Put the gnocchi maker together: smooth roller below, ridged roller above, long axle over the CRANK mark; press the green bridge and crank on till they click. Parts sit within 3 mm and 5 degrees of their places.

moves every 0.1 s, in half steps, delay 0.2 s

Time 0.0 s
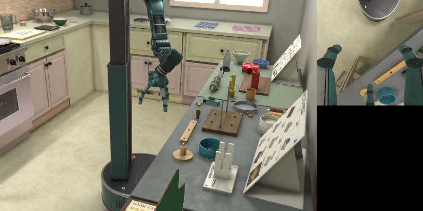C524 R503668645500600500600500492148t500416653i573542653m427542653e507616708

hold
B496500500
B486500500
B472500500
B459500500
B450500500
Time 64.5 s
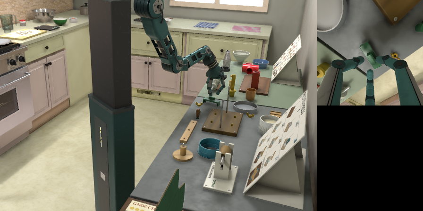C524 R582682720500600500400500507035t500474652i522513652m478513652e520626672

hold
R499502498
R499508498
R497510499500502500500
R498510501
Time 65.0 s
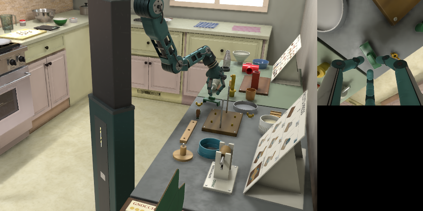C524 R582682720500600500400500507035t500474652i522513652m478513652e520626672

R500512500
R500512500
R500510500
R500510500
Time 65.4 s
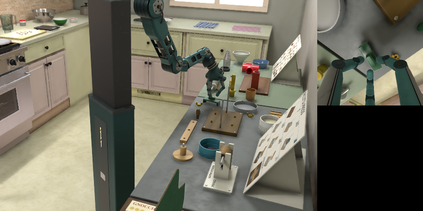C524 R582685720500600500400500508035t500474652i522513652m478513652e520626672

R500512500
R500510500
R500506500
hold
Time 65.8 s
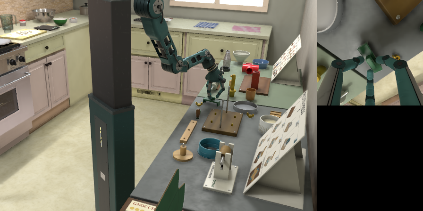C524 R582688720500600500400500508035t500474652i522513652m478513652e520626672

hold
hold
Rt500506500i495497500m504497500
Rt500511500i491495500m509495500
Rt500509500i493496500
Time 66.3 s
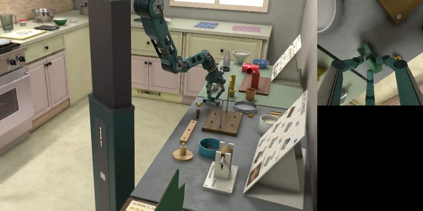C524 R582688720500600500400500508033t500476652i521512652m478512652e520626672

Rt500505497i493496496m507496496
Rt500508493i486492490m513493491
Rt500512491i482489487m516491488
Rt500512493
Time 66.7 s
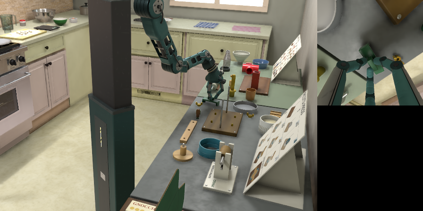C524 R582688720500600500400500508017t500484650i515509651m487508650e520626672

Rt500514494i480488488m517490490
hold
hold
hold
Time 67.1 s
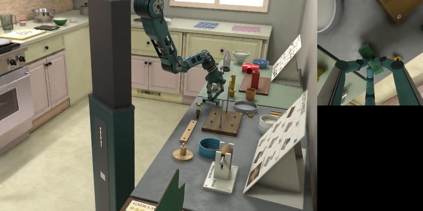C524 R582688720500600500400500508014t500486650i515509651m488507649e520626672

R500474500
R499448498
R496436486500506500500
R491438469500512500500t500513493i478487486m517490489
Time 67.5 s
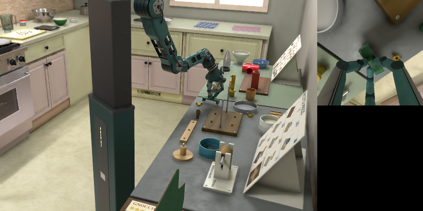C524 R582681719500600500400500509014t500486650i515509651m488507649e520627672

R483444442500520500500t500516491i475486483m520488486
R475452417499526503500t500518490i472484481m522487484
R471460404500526504500t500518489i472484480m523487483
R472466401500526504500
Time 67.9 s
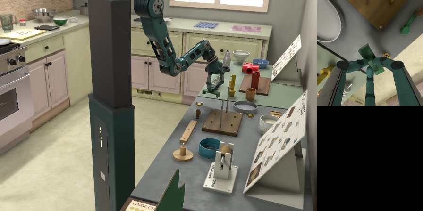C524 R578670708500600501402500522013t500487650i516509651m489506649e516630666

R472472401499524503500
R474474400499522503500
R475476399499522503500
R475476399499522503500
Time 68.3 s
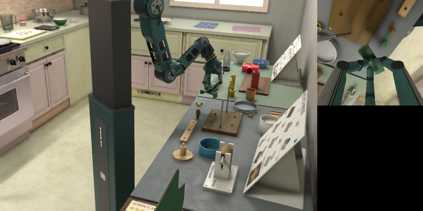C524 R571663684498600502409497541012t500487649i516509651m490506649e510635656

R476476397499522503500
R478478396497522503500
R483480396497520503500
R485482395499520503500
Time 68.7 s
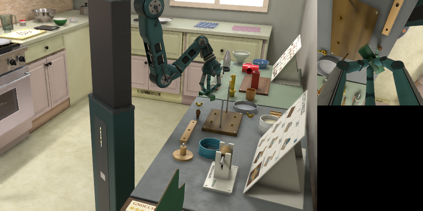C524 R566658661497600502417496556012t500487649i516509651m490506649e505637647

R486482395499520503500
R489482396497520503500
R494484396497520503500
R497484394499518503500
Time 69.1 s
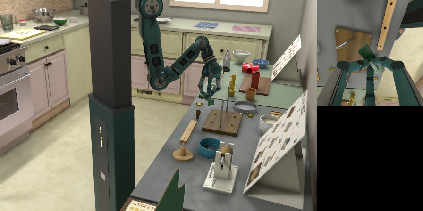C524 R563654641495600503425495566012t500487649i516509651m490506649e502637642

R499484393498518501500
R502486394498518501500
R504486394496518502500
R505486393496518502500
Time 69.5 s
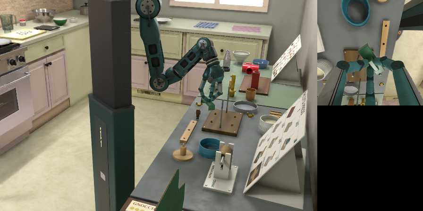C524 R562651618495600504435493576012t500487649i516509651m490506649e506637638

R506488395498518501500
R508488394498518501500
R508488394497516499500
R508488394497518499500
